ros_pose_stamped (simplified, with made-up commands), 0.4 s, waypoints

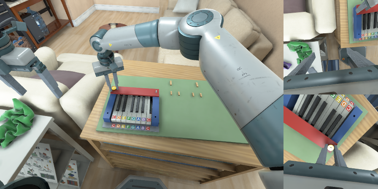R 581 201 80, 0 0 -100, -47 88 0, 24. L 395 400 236, 0 0 -100, 0 -100 0, 128. Base. Camera 131 11 585, 64 6 -77, 9 -100 0
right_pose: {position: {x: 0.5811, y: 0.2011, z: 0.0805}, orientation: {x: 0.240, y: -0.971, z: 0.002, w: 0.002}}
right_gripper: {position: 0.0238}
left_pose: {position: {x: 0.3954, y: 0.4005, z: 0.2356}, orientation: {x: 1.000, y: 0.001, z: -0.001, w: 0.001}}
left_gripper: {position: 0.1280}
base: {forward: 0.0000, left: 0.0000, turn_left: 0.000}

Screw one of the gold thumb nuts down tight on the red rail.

right_pose: {position: {x: 0.5810, y: 0.2011, z: 0.0812}, orientation: {x: -0.083, y: -0.997, z: 0.003, w: -0.002}}
right_gripper: {position: 0.0159}
left_pose: {position: {x: 0.3952, y: 0.3998, z: 0.2360}, orientation: {x: 1.000, y: 0.000, z: -0.001, w: 0.000}}
base: {forward: 0.0000, left: -0.0001, turn_left: -0.001}
